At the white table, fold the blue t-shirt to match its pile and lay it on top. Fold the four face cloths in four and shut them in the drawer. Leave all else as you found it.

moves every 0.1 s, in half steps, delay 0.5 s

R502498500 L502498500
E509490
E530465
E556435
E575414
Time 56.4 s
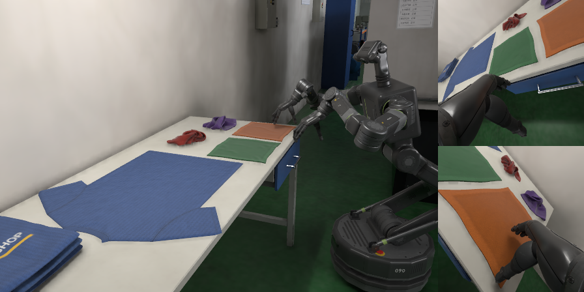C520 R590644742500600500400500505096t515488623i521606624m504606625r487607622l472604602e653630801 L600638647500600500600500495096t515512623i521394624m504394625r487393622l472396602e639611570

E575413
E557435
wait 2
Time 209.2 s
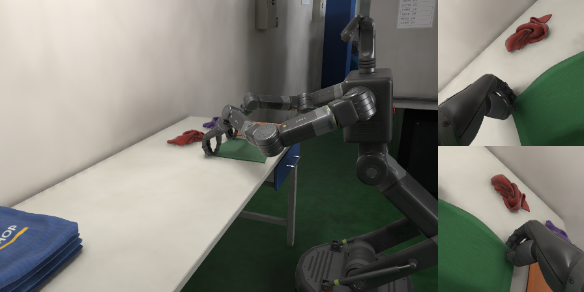C520 R513651698500600500409500541004t515536624i521555626m504556626r488552622l472556609e611611710 L490651646500600500591500458004t515462624i521442625m504444626r488445622l472443609e543610563

Rt505539480i497475488m502488493 L504506498t503474489i498514494m501509495
Rt506543476i498472486m501487493 Lt505460479i498521489m501513493
Lt506457475i498524488m501515492
hold
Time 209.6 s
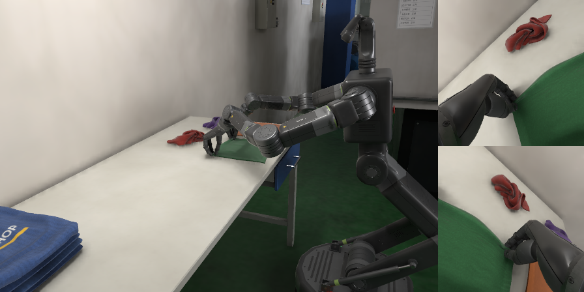C520 R514650698499600500409499541001t515537625i521554627m503551626r487547621l472549610e612611711 L490650646500600500591500458002t515463625i521445627m504446627r488452622l472451610e543610562

hold
hold
R505496498 L505494498
R509482496501502497500 L507480497
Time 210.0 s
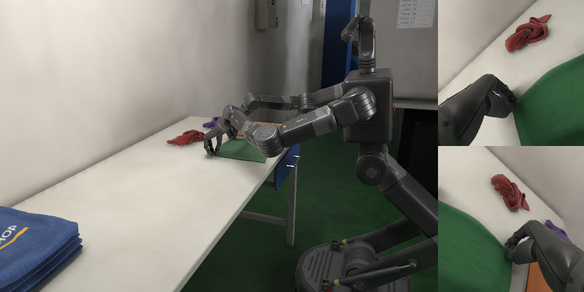C520 R514650698500600500409500541000t516538625i522553627m509551626r487547621l472549610e612611711 L491651646500600500591500458000t515460625i521446626m505446627r488453622l473451609e543611562

R515464493502502499500 L515462493501500502500
R522448490 L521448488502500504500
R531446486502500505500 L532446483502500505500
R536450484504500509500 L536450484503500507500
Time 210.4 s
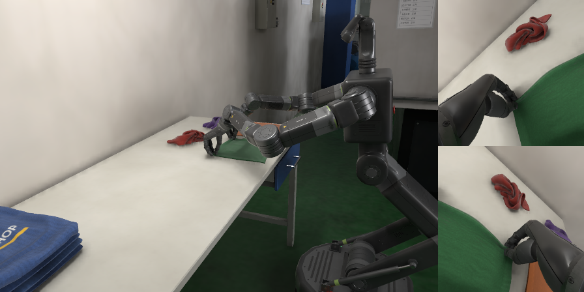C520 R514650698500600500409500541000t516538625i522553627m508551626r487547621l472549610e612611711 L490651646500600500591500458000t516460625i522446626m508446627r488453622l473451609e543610562

R540458482504500509500 L541458479504500509500
R543460483504500509500 L543462478505500511500
R544464480505500511500 L545464478505500511500
R545464478505500511500 L547464479504500509500e499494470
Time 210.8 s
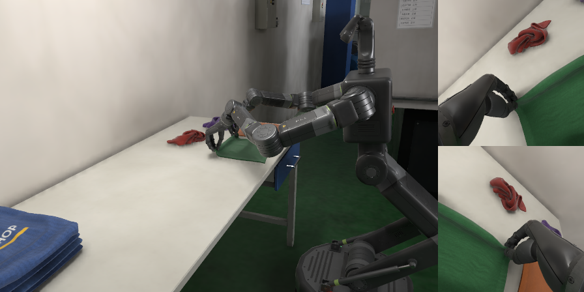C520 R517643697500600501409499542000t516538625i522553627m508551626r487547621l472549610e613610713 L493643644498600501591502458000t516460625i522446626m508446627r488453622l473451609e542609560

R547466479504500509500 L547466479504500509500
R549468478504500509500e522494519 L549468478504500509500
R551474477504500509500 L551474477504500509500
R551480477504500509500 L553480476504500509500
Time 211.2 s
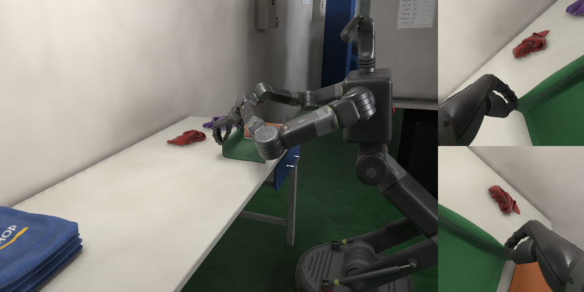C520 R526634693491599505410490542000t516539625i522554627m508551626r487547621l472549610e620609718 L503634640490599504590511459000t516460624i522446626m508446627r488453622l473451609e542609551

R550492475503500507500 L552494474503500507500
R552508474503500507500 L555508475503500507500t505459476
R550522475502500505500 L551522477502500505500
R546530479503500503500 L546530479502500504500
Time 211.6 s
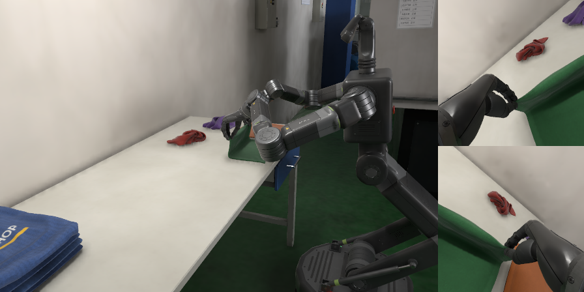C520 R534628689485599507411483541000t516539625i522554627m508552626r487547621l472549610e623609721 L511628636484598507590517459000t516460624i522446626m508446627r488453622l473451609e542608547

R535528484 L535530484502500504500e511514482
R524522489501500502500 L524522489
R513512494 L513512494
hold
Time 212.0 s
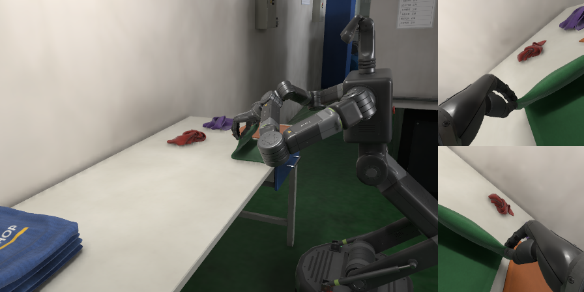C520 R544628684479597510412476541000t516539625i522554627m508552626r487547621l472549610e628611723 L521628631478597510588524460000t516460624i522446626m508446627r488453622l473451609e544611542

hold
hold
hold
hold
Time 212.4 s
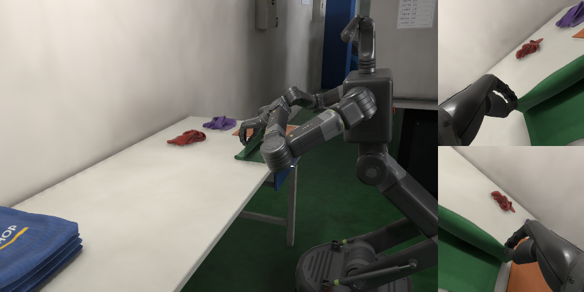C520 R551634681477597511412475541000t516539625i522554627m508552626r487547621l472549610e634615724 L528634628476596511588526460000t516460624i522446626m508446627r488453622l473451609e547615538

hold
L499498498
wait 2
L502498499
R502500499
R507504497 L507504497
R513510494 L515510493
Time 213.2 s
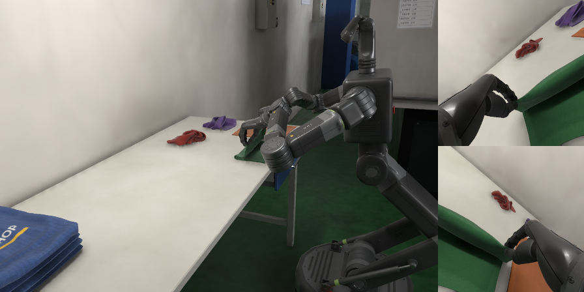C520 R551634681477597511412475541000t516539625i522554627m508552626r487547621l472549610e634615724 L528634628476597511588526460000t516460624i522446626m508446627r488453622l473451609e547615538

R520516491501498502500 L522518490
R526522489 L526522489
R529526487e521508502 L527524488
R529528487 L530524489
R527526488 L528526490
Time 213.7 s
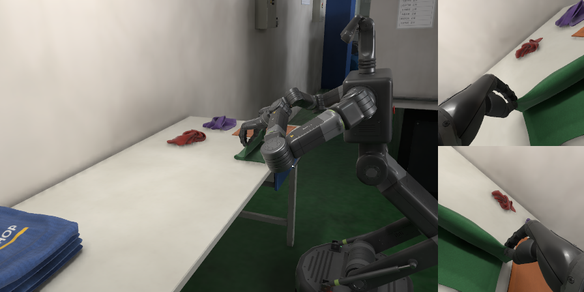C520 R551634681477597511412475541000t516539625i522554627m508552626r487547621l472549610e634615724 L528635628476597511588526460000t516460624i522446626m508446627r488453622l473451609e547615537

R527528488 L527528488
R526526489499500498500 L525526487497500497500
R524524489498500495500 L526524489496500495500
R520520491497500493500 L520520491497500493500
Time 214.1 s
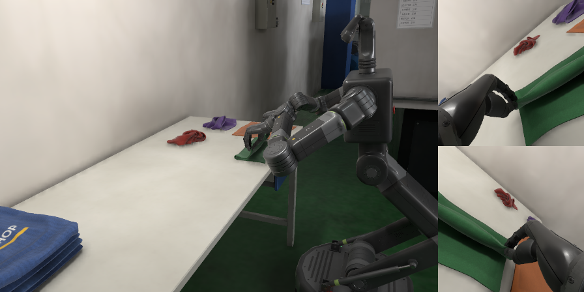C520 R556639679476597511412474540000t516539625i522554627m508552626r487547621l472549610e638618724 L533639626476597511588526460000t516460624i522446626m508446627r488453622l473451609e549618535

R515516493497500493500 L515516493497500493500
R509508496 L507508497
L504502498
hold
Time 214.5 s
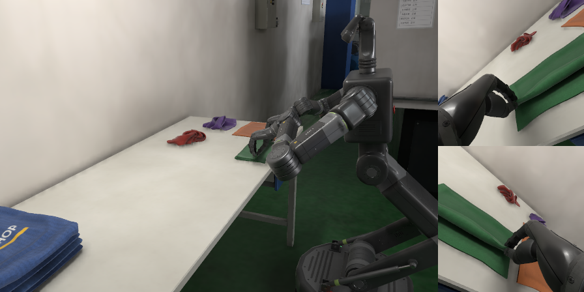C520 R561645676477597510412475540000t516539625i522554627m508552626r487547621l472549610e642620723 L538645623477597510588525460000t516460624i522446626m508446627r488453622l473451609e552621533

hold
L502498499
R502498499499500498500t504537479i497475488m497488493r500502500l500502500 L502498499499500498500t504463479i497521489m497514492r500499500l499498500
R504496498498500495500t501520490i498489495m496497496r499509501l499508501 L504498498498500495500t501481491i498509495m497505495r499492500l499493500
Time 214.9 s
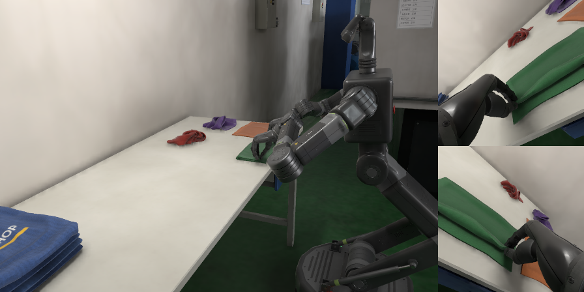C520 R564648675481598509411479540000t516539625i522554627m508552626r487547621l472549610e643622723 L541648622481598508589521459000t516460624i522446626m508446627r488453622l473451609e553622533

R504496498496500491500t499498498i500505498m496509498r500513501l499514500 L504496498498500490500t499503498i499493499m498493498r500487501l498485501
R504496498495500489500t499490500i500511499m496514501r500516501l500515500 L504496498497500488500t499513500i499490499m500489499r500484500l500485500
R504496498495500489500t500488501i500512499m498513500r501511499l501510499 L504496498495500489500t499515501i500490500m500489500e491490504
R505496498495500489500l501507499 L505496498495500489500i500493500r500494499l501494499
R505498498495500489500t500496500i499503500m500502499 L505496498496500491500t500504501i500498500m500498500
R505496498495500489500r500501500 L505496498496500491500t501500500r500499500
R503496497495500489500t500501500i500499500m500499500 L504496498495500489500i500501500
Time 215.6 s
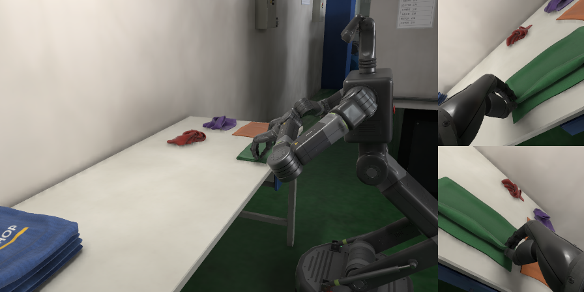C520 R565648675485599507410484541003t515539623i521556626m505556624r487557622l471559610e642621723 L542648622486599507590516459003t515460623i521442625m504442625r487443622l471441610e552622534

R503496497495500489500 L503498497495500489500t500499500
R504498498496500491500 L503498497496500491500
hold
hold
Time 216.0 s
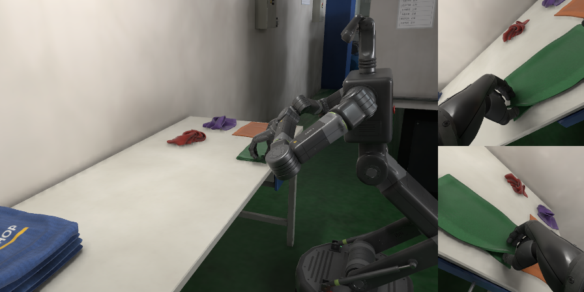C520 R566648675492600504409491541024t515528624i521567625m504567625r488565621l472567609e640620723 L543648622492600504591509459025t514473624i521434625m504434625r487435621l472433609e551620534

hold
hold
hold
hold
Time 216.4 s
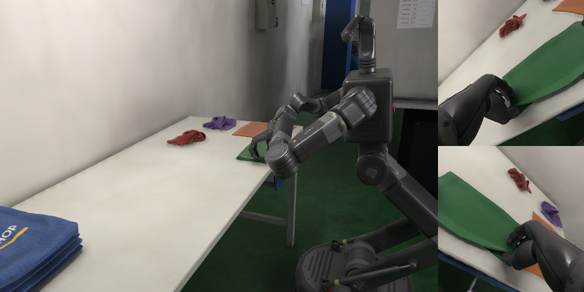C520 R566648674500600500409500541022t515528624i521566625m504566625r488566621l472568609e638620723 L543648621500600500591500459023t515472624i521435625m504434625r487434622l472432609e550620536

hold
R509498496499500498500 L507498497499500498500
R516498493498500496500 L515498493498500496500
R524494489498500495500e497494503 L524494489498500495500
R527490488498502495500 L527490488497500493500
R523480488498502496500 L524480489
R517472490499500498500 L518472492
R510472493 L511472495
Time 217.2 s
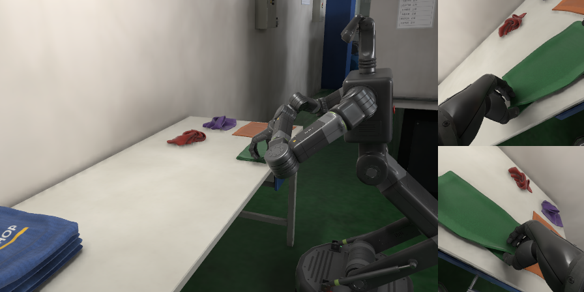C520 R567648674501600499409501541022t515529624i521566625m504566625r488566621l472568609e639620723 L544648621501600500591499458023t515472624i521435625m504434625r487434622l472432609e550620536

R505480498 L505478498
R502486499
L503494501
hold
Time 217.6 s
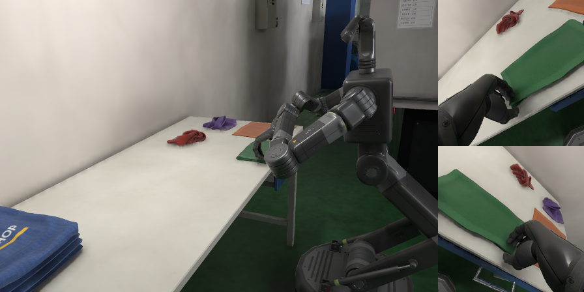C520 R572645672504600498409504542022t515529624i521566625m504566625r488566621l472568609e637618723 L549645619505600498591495459023t515472624i521435625m504434625r487434622l472432609e550620537

L502498499
R503498501t500498500i500502500m500502500r500502500l500502500 L500498500500502500500t500503500i500497500m500497500r500496500l500496500
R503490512 L501492508501508502500t500504500i500496500m500496500
R504482529501500502500 L500484520501516502500
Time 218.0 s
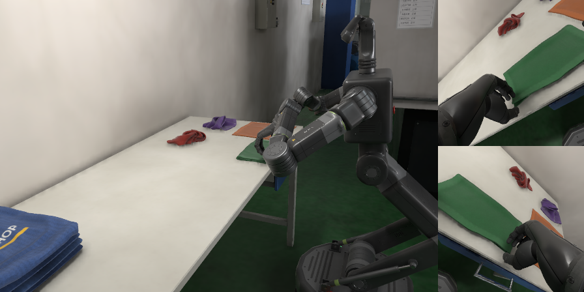C520 R573642671504600498409505542022t515529624i521566625m504566625r488566621l472568609e636618723 L550642618504600498591495459023t515472624i521435625m504434625r487434622l472432609e549619538

R504472549502500504500t500499500 L501476532502526504500e487480515
R506466561502500505500 L500470544502534505500
R505464566 L502472548502538505500
R503468565502500504500 L502476548503538503500
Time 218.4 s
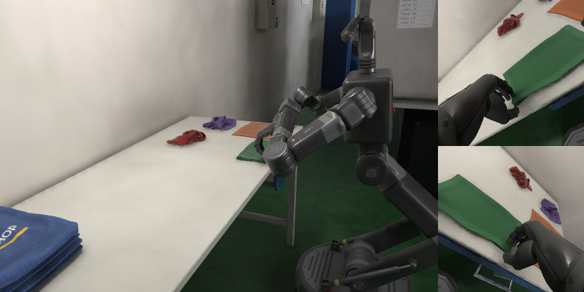C520 R573642671504600498409505542024t515528624i521567625m504566625r488567621l472569609e636618723 L550642619505600498590495458025t515473624i521433625m504433625r487432622l472430609e549619538

R498474560 L502482548503538501500
R497480556 L502490548503538501500
R493484553501500502500 L502494548501538502500
R492486550 L503498547501538502500
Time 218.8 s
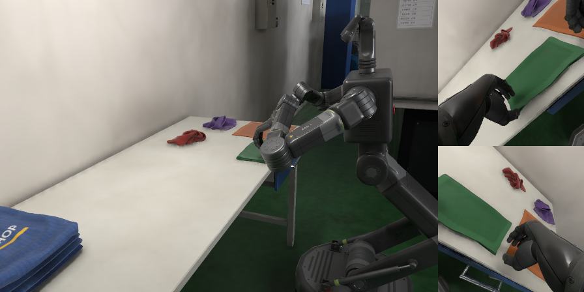C520 R573636682502600499409502542026t515527624i521568625m504568625r488568621l472570609e643613728 L549637626501600499580498441030t515476624i521431625m504430625r487430622l472429609e547616540

R491488548 L503498547502538499500
R490490546 L503500547502538499500
R488490542 L502498548502538499500
R487492543e511484506 L503500547500540500500
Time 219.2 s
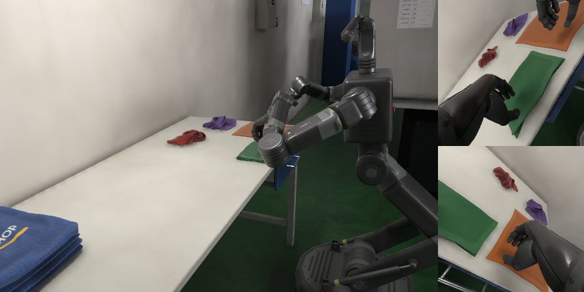C520 R573631694501600500409501542026t515527624i521568625m504568625r488568621l472570609e652607733 L549634636500600499561500421031t515476624i521431625m504430625r487430622l472429609e545613545

R486492541 L503500547500538500500
R484492542 L505500546503538501500
R484492542 L508502547503538501500
R483492545 L509502549502538499500
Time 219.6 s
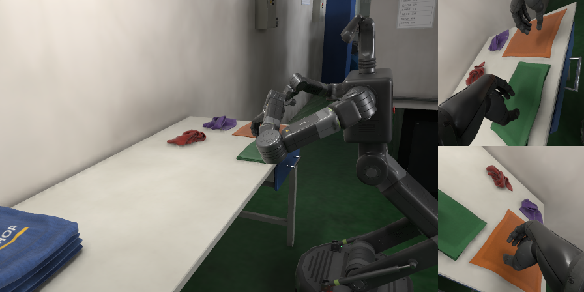C520 R571629705500600500409500542026t515527624i521568625m504568625r488568621l472570609e657604734 L550634647500600500538500407031t515476624i521431625m504430625r487430622l472429609e544612550

R482492548 L510502551500538500500
R481490550 L512502552500538500500
R480490553 L517504552500538500500
R478488558 L520508555502538499500
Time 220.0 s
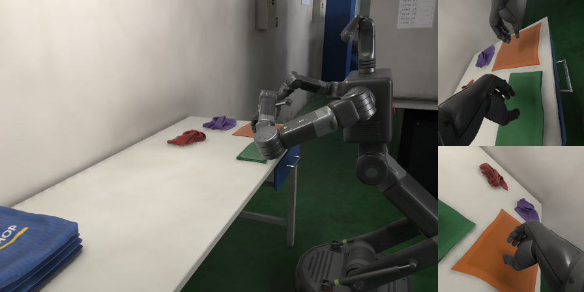C520 R567628714500600500409500542026t515527624i521568625m504568625r488568621l472570609e659601735 L551635657500600500511500401031t515476624i521431625m504430625r487430622l472429609e543611558

R476488563 L524522557503538501500
R476488563 L523536556501534502500
R483492549 L516546535500522500500e518508540
R490496526 L507544510
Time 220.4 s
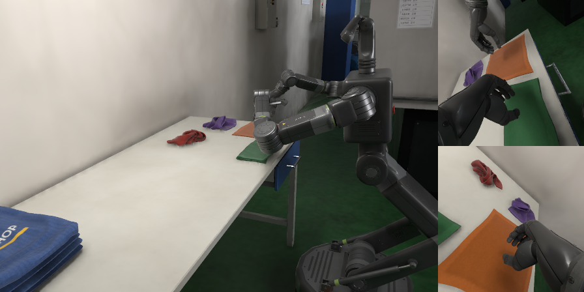C520 R563627724500600500409500542026t515527624i521568625m504568625r488568621l472570609e659600736 L553636668500600499484499401031t515476624i521431625m504430625r487430622l472429609e543609569

R496496506 L500528496
L500508496
L501498497501500502500
hold
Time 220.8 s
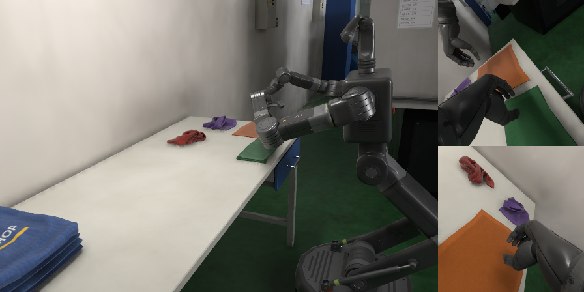C520 R558626739500600499409500542026t515527624i521568625m504568625r488568621l472570609e656599736 L557643680500600499459499409031t515476624i521431625m504430625r487430622l472429609e548610584

R502498499
hold
hold
hold
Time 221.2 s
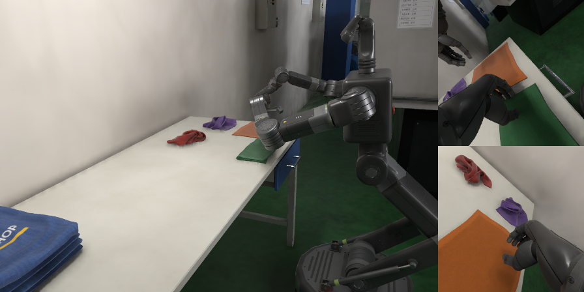C520 R557625740500600500409500542026t515527624i521568625m504568625r488568621l472570609e655600736 L557647680500600499458500409031t515476624i521431625m504430625r487430622l472429609e548611583

R500496496
L500496496
R500496496
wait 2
R501496497
L503506501
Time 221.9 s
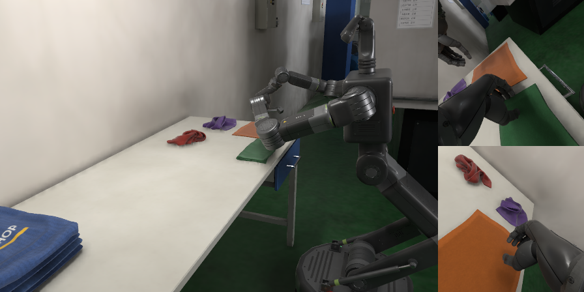C520 R558625740500600500409500542026t515527624i521568625m504568625r488568621l472570609e655600736 L557647680500600499458499409031t515476624i521431625m504430625r487430622l472429609e548611583

L507520506502500499500
L509524505
L505516502
L502506499
L501506497
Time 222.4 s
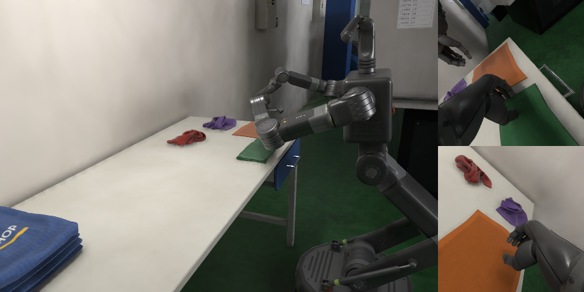C520 R558625740500600500409500542026t515527624i521568625m504568625r488568621l472570609e655600736 L557647680500600499458499409031t515476624i521431625m504430625r487430622l472429609e548611583

hold
L501504497t501499500
Lt501498500i500500501m499499501
hold
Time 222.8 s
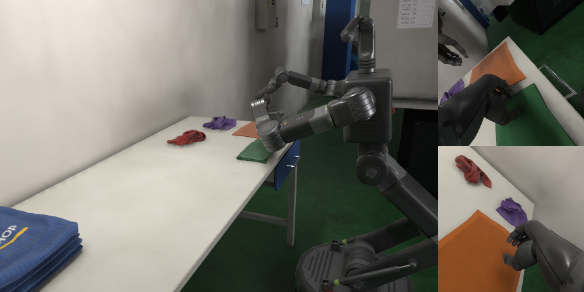C520 R558625740500600500409500542026t515527624i521568625m504568625r488568621l472570609e655599736 L558650681500600500458500409031t515477624i521431625m504431625r487430622l472429609e550613584

hold
L500502496
Lm500498501
Lt501498500
hold
Li500499500
Li500499499
Lt500494500i500507499m500505500r500505500l500505500
L499504494i500506500
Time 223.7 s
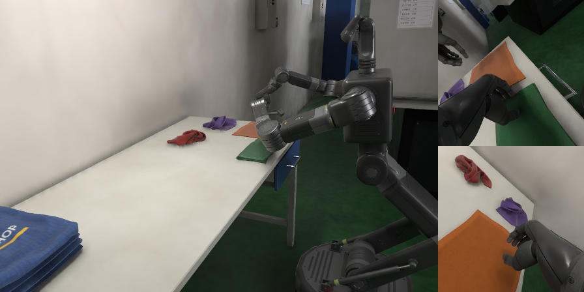C520 R558625740500600500409500542026t515527624i521568625m504568625r488568621l472570609e655600735 L558650681500600500458500409030t515476625i521430626m504431625r487430622l472429609e550613584

L498504490t500494500m500505500r500505500l500505500
L497504488t500494500i500505500m500505500r500505500l500505500
L497504488t500494500i500506500m500505500r500505500l500505500
L497504488t500494500i500506500m500506500r500505500l501505500
L497504488t500494500i500507500m500505500r500506500l501505500
L497504488t500493499i500508499m500505500r500506500l500505500
L497506488t500492499i500509499m500506500r500506500l500505500
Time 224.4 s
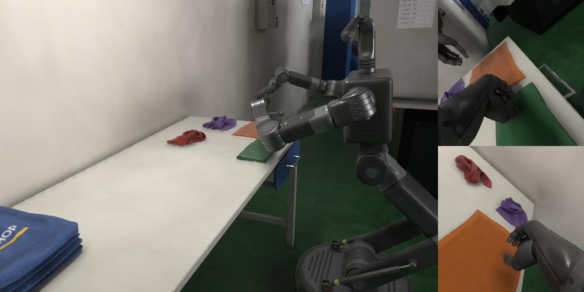C520 R558625740500600500409500542026t515527624i521568625m504568625r488568621l472570609e655600736 L558650680500600500458500409020t515471625i521436626m504436625r487436622l472434609e549613583

L497506488t500496499i500504499m500506500r500506500l500505500
L495504489m500507499r500506500l500505500
Lt501488496i499509497m501505497r500506499l500506500
Lt503472489i498518493m501508495
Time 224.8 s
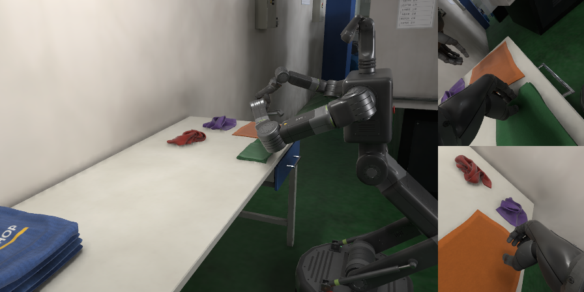C520 R558625740500600500409500542026t515527624i521568625m504568625r488568621l472570609e655600736 L557650679500600501458501409011t515467625i521441627m504441626r487442622l473440609e549613582

Lt505459479i498525489m501512493
Lt506456476i498526488m501514493
L500504496
hold
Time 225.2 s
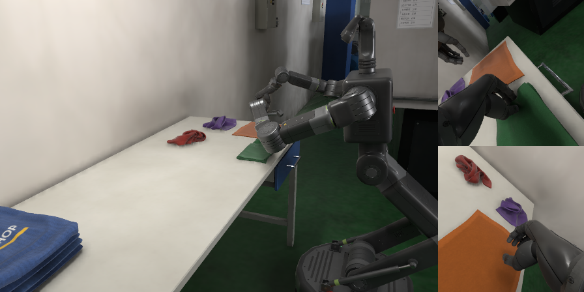C520 R558625740500600500409500542026t515527624i521568625m504568625r488568621l472570609e655600735 L557650678500600501458501409009t515467626i521443627m503444627r487449622l472447609e549614581

Ll500501500
Li497527487
Lr500501500
hold
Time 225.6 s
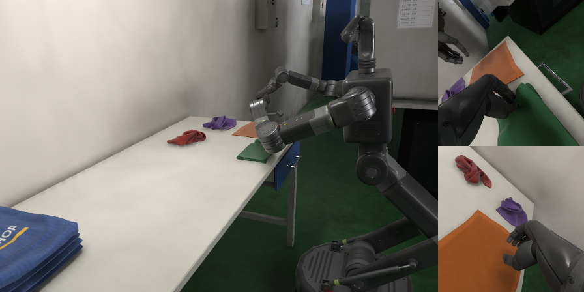C520 R557625740500600500409500542026t515527624i521568625m504568625r488568621l472570609e655600735 L557650678500600501458501409001t516460624i521444627m503444626r487452621l472450609e549614580

L500494496
L500486489
L498474481
L493458475
L488450468504500498500
L485452463507500497500
L484456459509500496500
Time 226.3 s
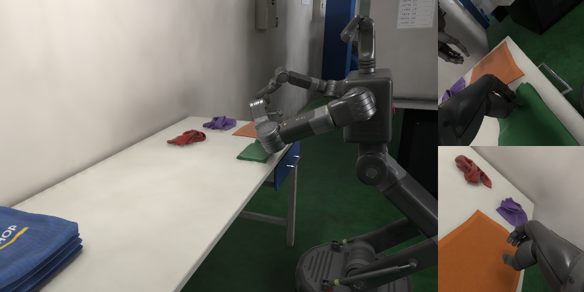C520 R557625740500600500409500542026t515527624i521568625m504568625r488568621l472570609e655600736 L556649678500600500458500409000t517460624i522444627m503445626r487452622l472451609e548613580

L482458455511500495500
L479460454513500494500
L480464452512500492500
L480466450510500493500
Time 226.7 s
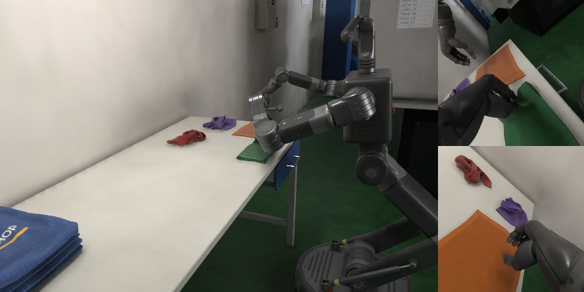C520 R558625740500600500409500542026t515527624i521568625m504568625r488568621l472570609e655599736 L554640672501600503459503409000t517460624i522444627m503445626r487452622l472451609e545611574

L479470448509500496500
L481474454509500496500
L485482461507502497500
L489488476505502498500
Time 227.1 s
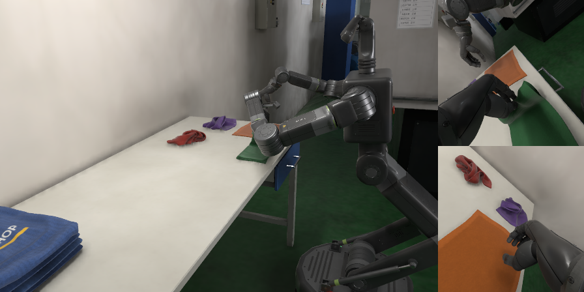C520 R557625740500600500409500542026t515527624i521568625m504568625r488568621l472570609e655599736 L551633664504599510459511410000t517460624i522444627m503445626r487452622l472451609e544611567

L495494489
hold
L501498497
hold
